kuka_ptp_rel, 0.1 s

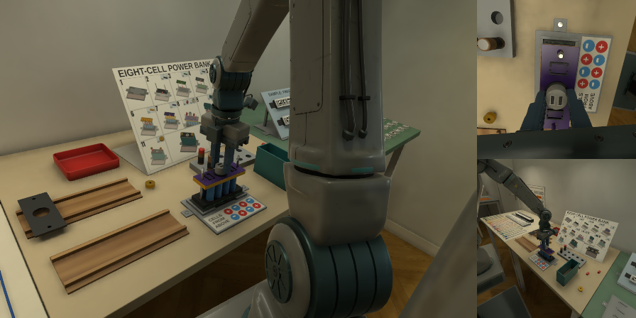R joints 20 18 3 120 -2 41 -122, 456 -124 907, 0 -1 -100, -96 -29 0, 27. Torso joints 470. Camera -66 250 1282, 68 -55 -48, -58 -81 12

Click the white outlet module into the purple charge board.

PTP_REL {A1 -0.01, A2 0.41, A3 -0.01, A4 0.03, A5 -0.05, A6 -0.41, A7 0.04}
GRIP(0.0)
